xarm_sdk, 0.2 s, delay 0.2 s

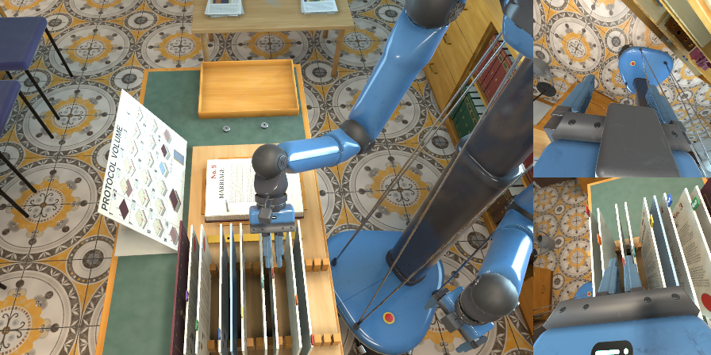R 563 -8 268, 29 63 -72, 90 -43 0, 13. L 269 281 167, 0 0 -100, 0 -100 0, 94. Base. Camera 743 282 1105, -27 -49 -83, -88 48 1
right.set_servo_cartesian([562.8, -8.2, 268.2, -179.8, -44.0, 64.7])
right.set_gripper_position(122)
left.set_servo_cartesian([269.5, 281.4, 166.6, 180.0, 0.0, 0.0])
left.set_gripper_position(850)
base.move(0.0, 0.0, 0.0)

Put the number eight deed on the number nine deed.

right.set_servo_cartesian([563.0, -9.2, 254.5, -179.9, -41.0, 64.7])
left.set_servo_cartesian([269.4, 281.2, 166.7, 180.0, -0.1, 0.0])
base.move(0.0, -0.2, 0.0)
